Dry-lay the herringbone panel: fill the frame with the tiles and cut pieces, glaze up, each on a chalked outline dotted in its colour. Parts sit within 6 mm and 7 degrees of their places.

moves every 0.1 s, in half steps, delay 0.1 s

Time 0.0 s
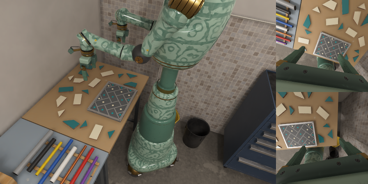C545 R483672538500600499521501598110e554626532 L444671456501600501521499598110e512618434

hold
Le495502485
L500498500e487504462
L500498500e479502444
Le473498438
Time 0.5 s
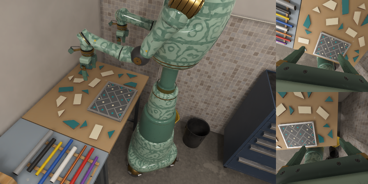C545 R483673538500600499521501598110e554626532 L444671456501600500521499598110e511619430

R501498499 Le471492435
Le468486438
Le465482441
L501500501e462476441
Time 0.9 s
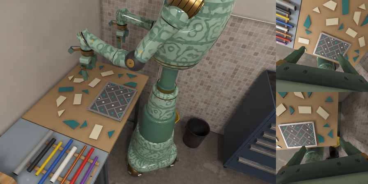C545 R483672538500600499521501598110e554626532 L444671456501600500521500598110e505617418

Le461472446
Le458466448
Le458462454
L503496497e462460458
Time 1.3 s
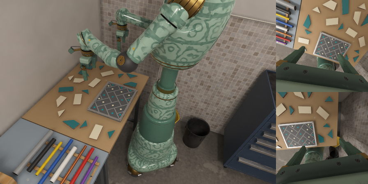C545 R483672538500600499521501598110e554626532 L444671456500600500521500598110e497612407

L511488480e482472452
L522476460
L536464437
L545454419
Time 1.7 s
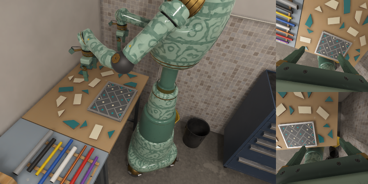C545 R483672538500600499521501598110e554626532 L447668451501600500521500598110e492606397

L552446406
L556442399
L556440396
L556440396
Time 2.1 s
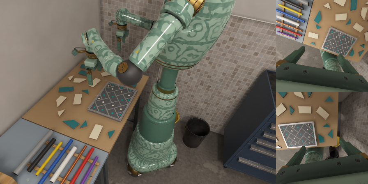C545 R483672538500600499521501598110e554626532 L457657431500600501521499598110e499601375

L558438394
L558440394
L558440394
L558440394
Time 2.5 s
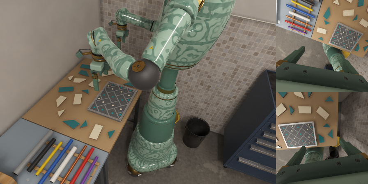C545 R483672538500600499521501598110e554626532 L469645409500600501521499598110e510584353

L558438394
L555438397
L549442406500502500500
L542450419
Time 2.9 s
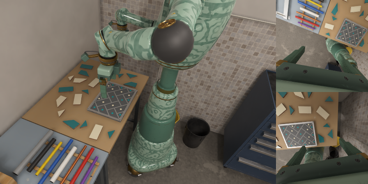C545 R483672538500600499521501598110e554626532 L480632387500600501520499598110e521549339

L530464440
L521476461
L511488480
L503496491
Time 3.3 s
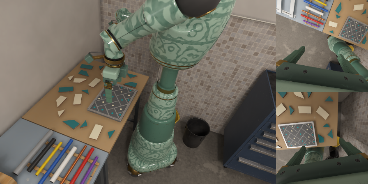C545 R483672538500600499521501598110e554626532 L486626376500600501521499598110e528523342

hold
hold
hold
R494496500500500503500
